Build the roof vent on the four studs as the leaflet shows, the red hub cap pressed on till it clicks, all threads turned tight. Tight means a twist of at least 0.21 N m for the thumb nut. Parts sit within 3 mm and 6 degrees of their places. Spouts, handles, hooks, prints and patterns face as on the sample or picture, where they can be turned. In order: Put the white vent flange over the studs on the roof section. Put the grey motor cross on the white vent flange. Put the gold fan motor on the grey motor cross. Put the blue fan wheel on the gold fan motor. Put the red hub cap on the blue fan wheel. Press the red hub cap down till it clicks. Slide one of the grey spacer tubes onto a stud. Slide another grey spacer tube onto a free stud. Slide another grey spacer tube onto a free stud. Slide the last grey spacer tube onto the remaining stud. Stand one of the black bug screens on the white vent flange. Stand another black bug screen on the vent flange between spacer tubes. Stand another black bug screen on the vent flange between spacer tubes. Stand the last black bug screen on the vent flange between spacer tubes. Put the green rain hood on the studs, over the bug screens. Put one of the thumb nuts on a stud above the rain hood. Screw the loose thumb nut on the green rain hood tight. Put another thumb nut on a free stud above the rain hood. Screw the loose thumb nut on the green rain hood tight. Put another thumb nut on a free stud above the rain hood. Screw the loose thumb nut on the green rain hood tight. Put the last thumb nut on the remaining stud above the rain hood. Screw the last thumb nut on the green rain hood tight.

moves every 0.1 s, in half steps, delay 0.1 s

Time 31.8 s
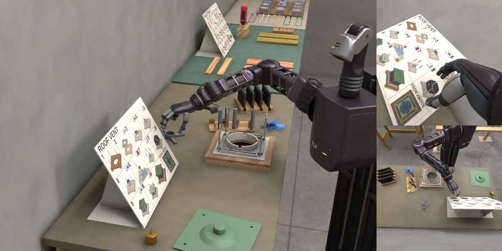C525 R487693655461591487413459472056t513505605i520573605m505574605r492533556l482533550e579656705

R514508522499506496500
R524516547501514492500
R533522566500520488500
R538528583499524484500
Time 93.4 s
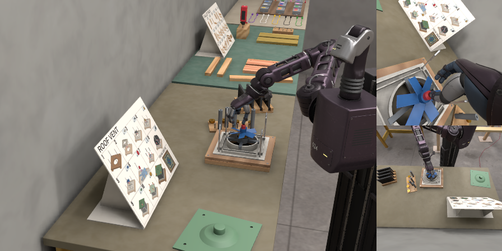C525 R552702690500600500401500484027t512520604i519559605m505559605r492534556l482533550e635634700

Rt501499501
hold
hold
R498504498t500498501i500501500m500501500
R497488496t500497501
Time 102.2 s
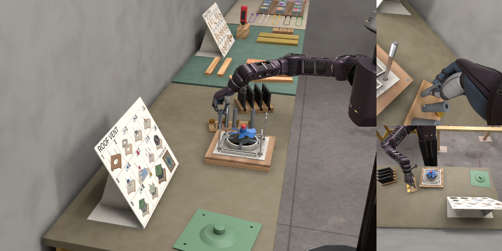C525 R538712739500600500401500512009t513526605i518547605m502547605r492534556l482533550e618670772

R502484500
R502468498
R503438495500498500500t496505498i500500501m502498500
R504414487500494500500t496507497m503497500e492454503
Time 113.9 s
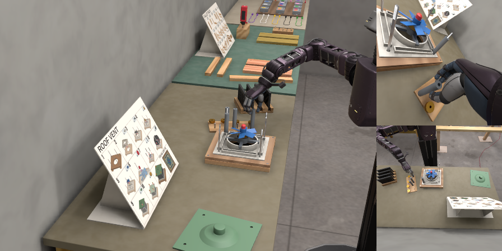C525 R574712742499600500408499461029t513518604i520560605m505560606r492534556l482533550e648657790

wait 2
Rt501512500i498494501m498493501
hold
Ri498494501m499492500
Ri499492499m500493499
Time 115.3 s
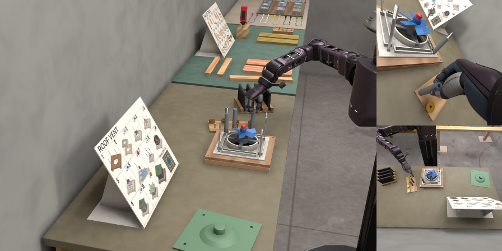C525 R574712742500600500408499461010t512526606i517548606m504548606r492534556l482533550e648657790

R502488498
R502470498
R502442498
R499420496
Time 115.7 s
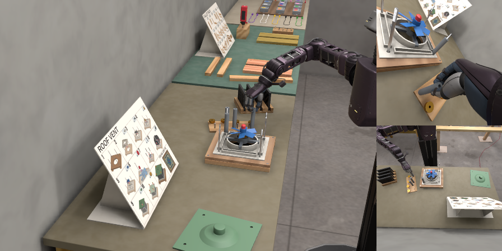C525 R574710742500600500408500461010t511526606i517548605m503548606r492534556l482533550e648657791

R500400488
R500392476500498498500
R498400450502494498500e466466487
R496416426502492498500
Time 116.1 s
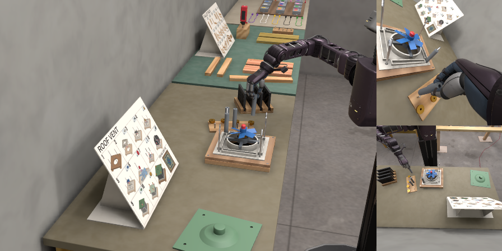C525 R574692740500600500408499460010t511526606i517548605m503548606r492534556l482533550e647653790

R495434406502490498500
R495448393502490498500
R497460389502488500500
R498466385500488500500
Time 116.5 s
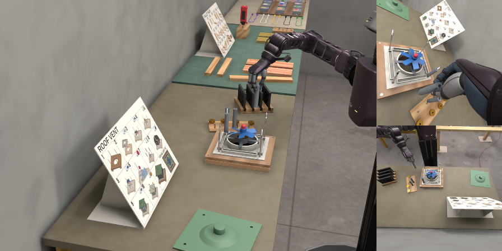C525 R573678723501600501411501455010t511526606i517548605m503548606r492534556l482533550e635647785

R498474383500488498500e421464438
R496478383500490498500e428452432
R496478383502488498500e433448426
R498478383502488500500e436458419
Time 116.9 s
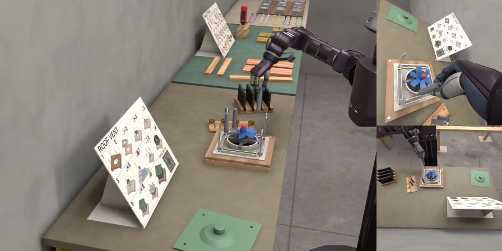C525 R572673701502600502415503448010t511526606i517548605m503548606r492534556l482533550e619639773

R498478383500488500500e444456414
R498482383500488500500e453450410
R497494393500490498500
R500510409500492498500
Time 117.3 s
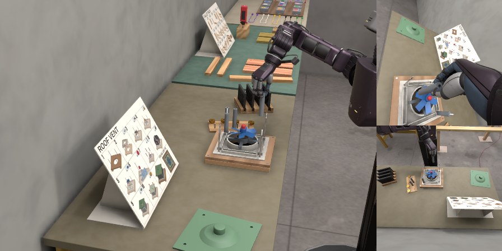C525 R571669678503600503419504441010t511526606i517548605m503548606r492534556l482533550e607629755

R501522441500494500500
R502524473
R501518494
R502506500
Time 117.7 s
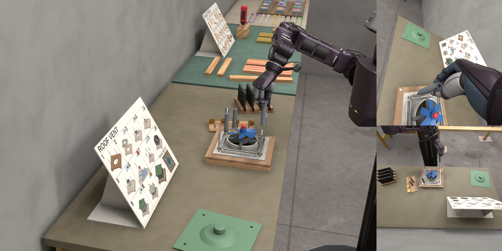C525 R571672665504600503422505438010t511526606i517548605m503548606r492534556l482533550e602629745

hold
hold
R503506495502500502500
R503512495505500503500
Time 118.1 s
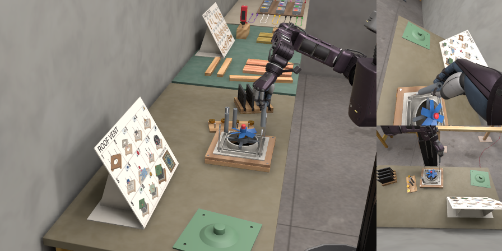C525 R571673665503600503422504438010t511526606i517548605m503548606r492534556l482533550e602630745

R504518497
R502516498502500502500
R502514498
R502512498
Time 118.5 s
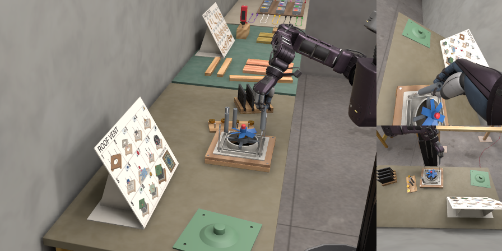C525 R571676665502600505422505438010t511526606i517548605m503548606r492534556l482533550e601630744

R504508497
hold
hold
R502498498
hold
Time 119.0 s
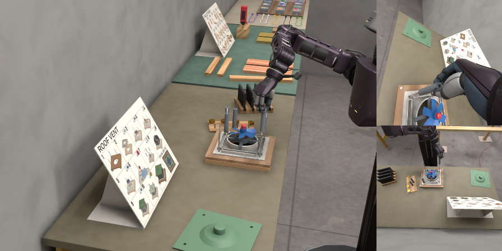C525 R571678665502600505422505438010t511526606i517548605m503548606r492534556l482533550e601631744

R502506498
R502518498
R502538498
R502558498
R502572498e491530497
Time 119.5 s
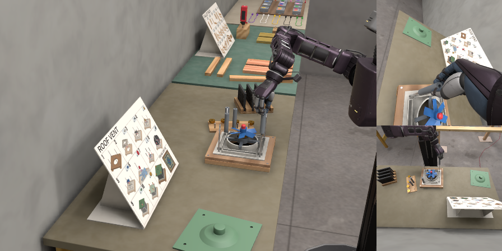C525 R571681665502600505422505438010t511526606i517548605m503548606r492534556l482533550e600633744

R502576498e491534495
R502576498
R502576498
R502564498502500502500
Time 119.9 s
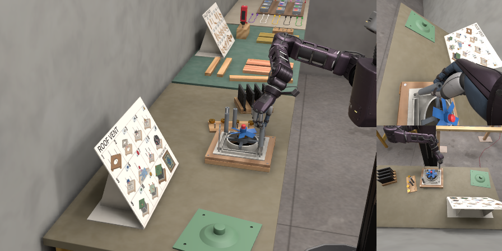C525 R571696665502600505422505438010t511526606i517548605m503548606r492534556l482533550e598641744

R502544498
R504524497
R504510497
hold
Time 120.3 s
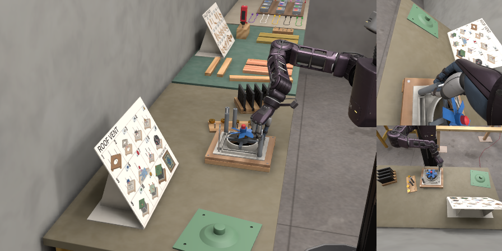C525 R571706665501600506422505438010t511526606i517548605m503548606r492534556l482533550e597647743

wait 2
Rt500503499i501500500m500497499
Rt501500500i500499500m500499500
Rt500498500i499502500m500502500
R502498498t500497500i499504500m500505500
R502488498t500492499i499510500m500511500
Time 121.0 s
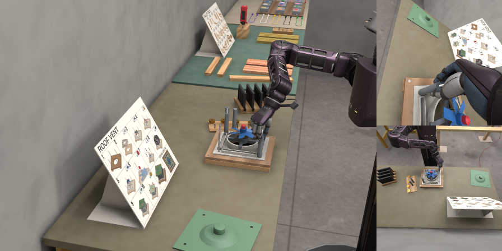C525 R571706665501600506422505438013t511524606i517549606m503549606r492534556l482533550e597647743

R500470500t501492499i501512500m501512499
R497444509t501496499i502507500m501507499
R494426523t501500499m501502499
R486426553498500500500i502500500m501499500e530458550
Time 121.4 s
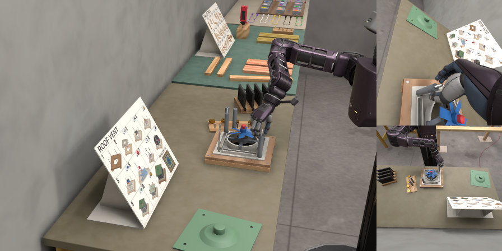C525 R571701666501600506422505438032t512517605i518560606m504561605r492534556l482533550e598644744

R476440581t501501500
R470460602498500500500
R467480609498500500500
R467498611498500500500
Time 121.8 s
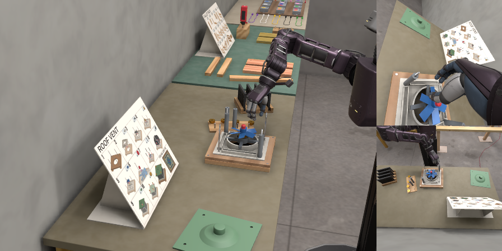C525 R566688680501600505422504438030t512518604i520560606m505560605r492534556l482533550e605638757

R467508609498500500500
R467514611e550520557
R467518609498502500500e546518547
R467520609e545520543
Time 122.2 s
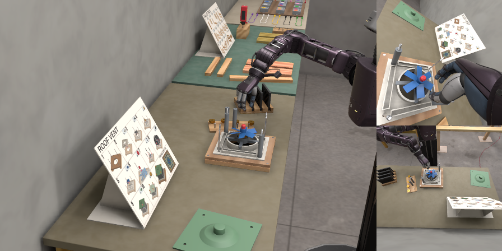C525 R559689702501600503422503438030t513518605i520560606m505560605r492534556l482533550e615643771

R467522609498500500500e540522536
R467522611
R467524611498500502500
R468534606
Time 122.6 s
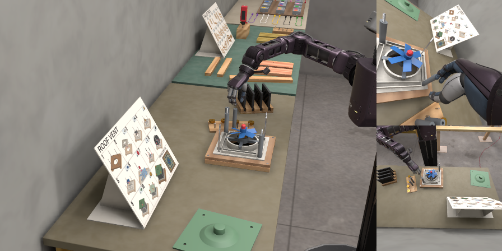C525 R552694724501600501422502438030t513518605i520560606m505560605r492534556l482533550e623647778

R469546598498500502500
R477564571
R487574543500500500500
R495566517
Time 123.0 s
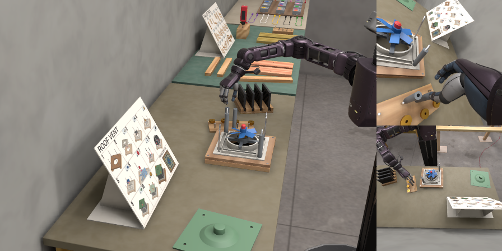C525 R546703743500600499422500438030t513518605i520560606m505560605r492534556l482533550e626653780

R499544504
R502520498
R504506497
hold
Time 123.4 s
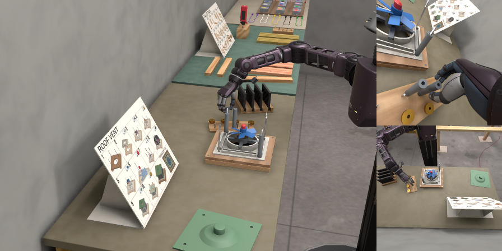C525 R545713746501600500422500438030t513518605i520560606m505560605r492534556l482533550e625657779

hold
hold
Rt501512500i498494500m498493501
hold
Rt501510500i499494500m499492500
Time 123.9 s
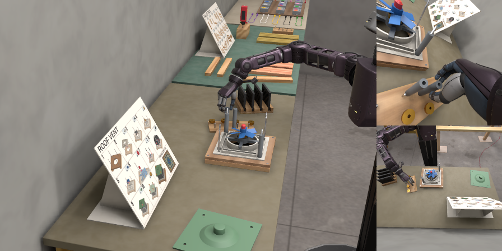C525 R546713746500600500422500438026t513521605i519559606m504559606r492534556l482533550e625657780

Ri500493500m500493499
Rt500504500
Rt500506499i499494500m500493499
Rt500509497i499492499m500492497
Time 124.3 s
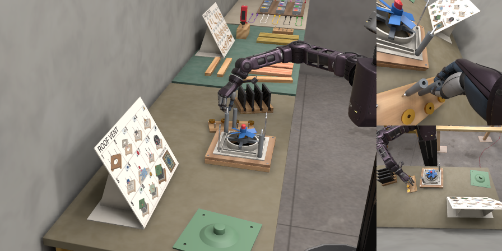C525 R546713746500600500422500438012t513527605i518553606m503550606r492534556l482533550e625657780

Rt500511496m501491496
Rt499511496m501491495
Rt499513495m501492495
hold
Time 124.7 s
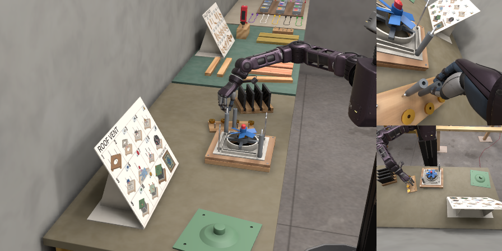C525 R546713746500600500422500438010t514527605i518551607m503548606r492534556l482533550e625657780

hold
hold
R502486498
R502470498e500482502
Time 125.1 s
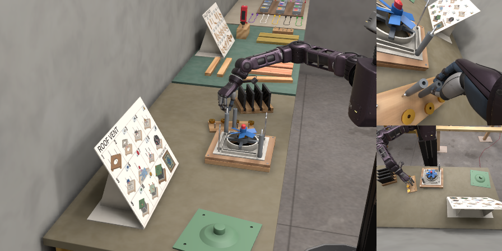C525 R546713746500600500422500438009t514527605i518551607m503548605r492534556l482533550e625657780

R502440498
R502414498
R503392495
R510384488
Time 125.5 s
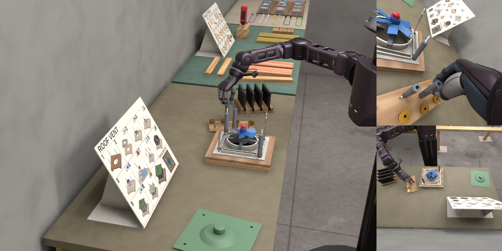C525 R545703746500600500422500438009t514527605i518551607m503548605r492534556l482533550e626653780

R529396467
R550416443e520466509
R567436423498500500500e526468512
R574452415
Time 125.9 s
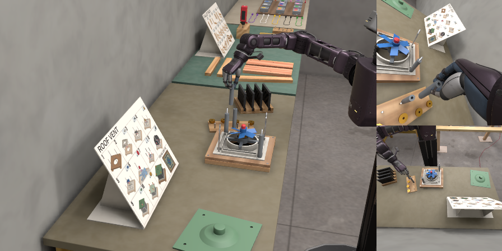C525 R550683740500600500422500438009t514527605i518551607m503548605r492534556l482533550e628646781

R577460411496500499500
R577462409
R577464411
R575468411498500500500
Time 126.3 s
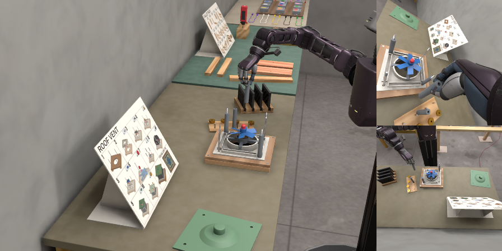C525 R565674724500600498421499438009t514527605i518551607m503548605r492534556l482533550e632641783

R571480414
R563496425498498498500
R541514451
R520522475498500498500
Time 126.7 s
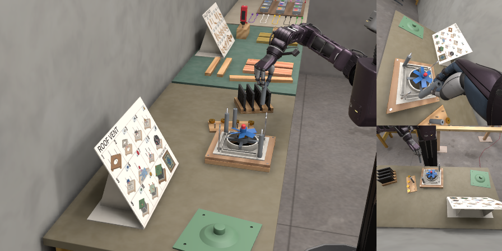C525 R579670708500600497421498438009t514527605i518551607m503548605r492534556l482533550e630638781

R507518491
R502508498
hold
hold
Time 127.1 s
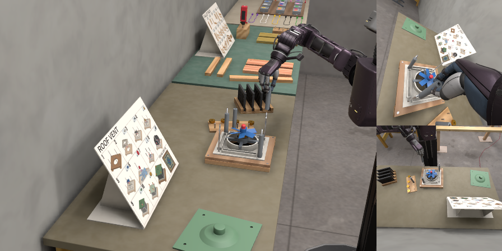C525 R581673705500600496421498438009t514527605i518551607m503548605r492534556l482533550e629638780

hold
R502502498498500500500
R502506500494500501500
R502508500492500501500
R500510500492500501500
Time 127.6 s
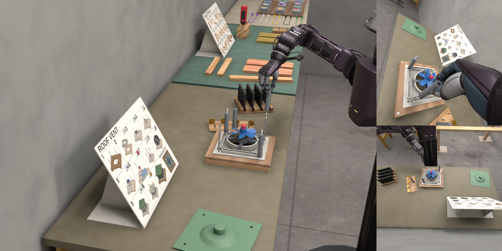C525 R581674705500600495421497438009t514527605i518551607m503548605r492534556l482533550e629639781

R500512500
R502514498496500501500e509504507
R502514498
R502510498
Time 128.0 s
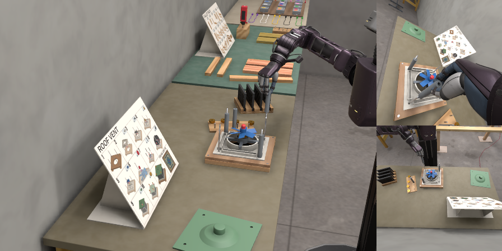C525 R581676705500600491421494439009t514527605i518551607m503548605r492534556l482533550e631641782

R502506498
R502502498
hold
hold
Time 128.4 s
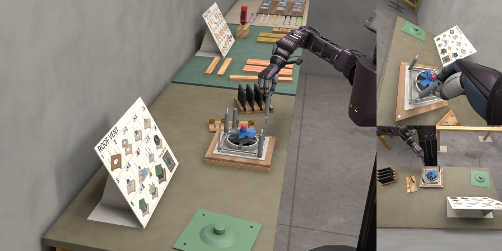C525 R581678705499600490421493439009t514527605i518551607m503548605r492534556l482533550e631641782

R500512498
R500528498
R502550498
R502566498
R502576498
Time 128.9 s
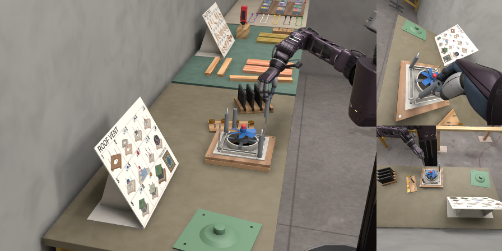C525 R581683705499600490421493438009t514527605i518551607m503548605r492534556l482533550e631644783

R502578498500500502500
R502578498
R500570498
R500554498e495518497
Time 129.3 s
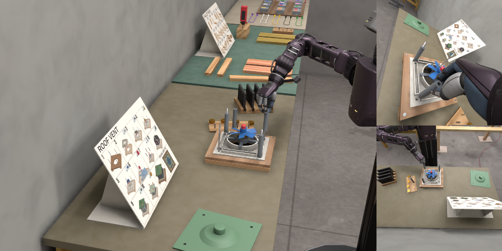C525 R581698705499600490421493438009t514527605i518551607m503548605r492534556l482533550e630650783

R502536498e498510500
R502516498e500502500
hold
hold
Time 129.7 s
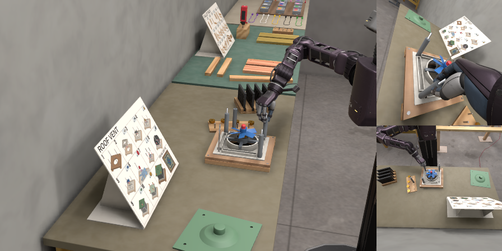C525 R581706705499600490421493438009t514527605i518551607m503548605r492534556l482533550e630653783

hold
Rt499502500i500497499m500500501
Rt500499500i500499500m500499500
Rt500498500i499502500m500502500
R502500498t500497499i499504499m500504499
R502490498t500491500i499510499m500511500
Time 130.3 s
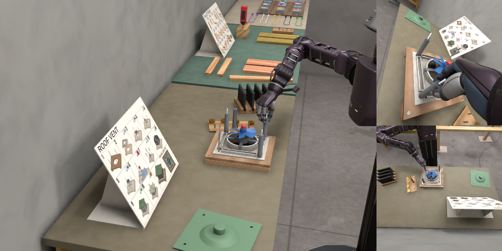C525 R581706705499600490421493439013t514525605i518552607m503549605r492534556l482533550e630653783

R500474500t499491500i501512498m501512500
R495450505t499496500i502506499m501507500
R486436516502504500500m501502500
R468442542504508499500i501498500m501500500
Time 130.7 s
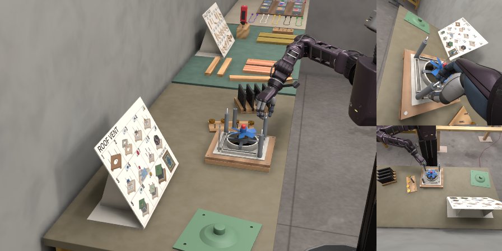C525 R580700706499600490421493439031t513518605i519562605m504561605r492534556l482533550e630651783

R452460566506514499500
R440486582506516499500
R439508585508518497500
R439522585508518497500
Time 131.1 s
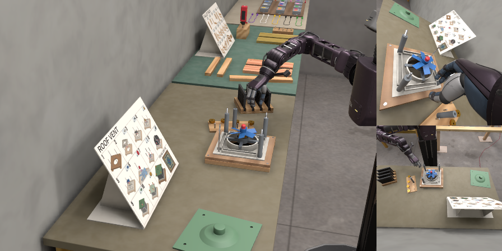C525 R571694719499600494416496446030t513518605i519560605m505560605r492534556l482533550e634648785

R438528583508518499500
R440536582506516499500
R445544576506516499500e491508495
R460558555506512501500e487512494
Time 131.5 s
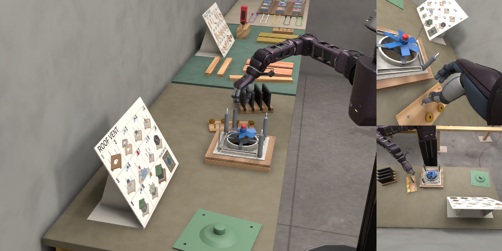C525 R559700736501600498410500456030t513518605i519560605m505560605r492534556l482533550e634650785

R475566532e489512494
R490556512502502502500e489518496
R498538502e495510497
R502518498e498508500
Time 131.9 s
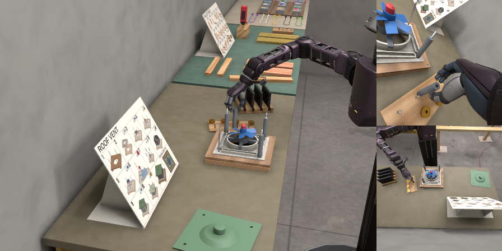C525 R554711743500600500408500460030t513518605i519560605m505560605r492534556l482533550e632653784

hold
hold
hold
Rt501507500i498494500m498494500
Rt501512500i499494500m498493501
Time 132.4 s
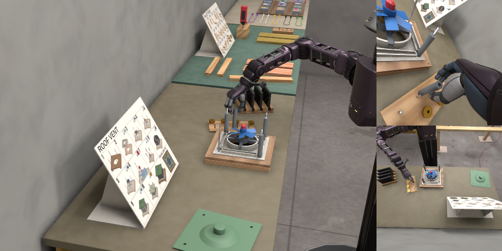C525 R554713743500600500408500460029t513518605i519560605m505560605r492534556l482533550e632653784

Rt501511500i499494500m499493501
Ri500494500m500492500
Rt500504500i500494500m500494499
Rt500506499i500494500m500495499
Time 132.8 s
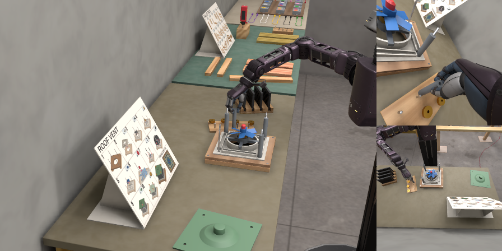C525 R554713743500600500408500460012t514528605i518554606m503551606r492534556l482533550e632653784

Rt500509498i499494500m500494498
Rt500512496i499493499m501492497
Rt500512496i499492498m501491496
Rt499512496i499492498m501490495
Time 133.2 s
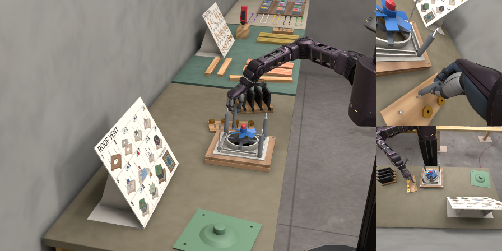C525 R554713743500600500408500460010t514528605i518552607m503549606r492534556l482533550e632653784

Rt499514495m501490494
hold
hold
R502488498t497505499m499500500
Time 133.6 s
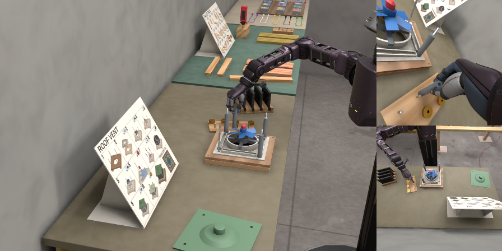C525 R554713743500600500408500460010t513527605i518551607m504548605r492534556l482533550e632653784

R502472498t497508498m498500500
R499444496t498512497m498499500
R499422494t500516496m499497499
R497404484t502518494m501495498
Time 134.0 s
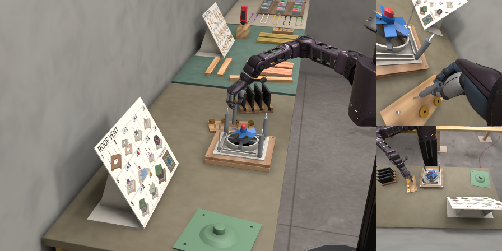C525 R554706742500600500408500460010t510528605i518550607m502550606r492534556l482533550e632652784

R496396474500502498500t503520493m502493497
R490392461e481458485
R486400450500504500500e470456476
R479410432t499502499m502494498e458456466
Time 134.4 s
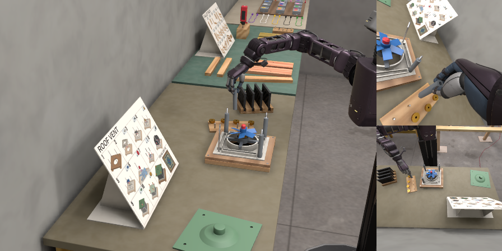C525 R552686737500600500408500461009t511530605i518552607m502551607r492534556l482533550e630646783

R475422419500504500500t500502499m502493497e451458457
R471440407500506500500t500504498e445456446
R470454399500506500500t501509496i499494498
R469470394500506500500t502514495
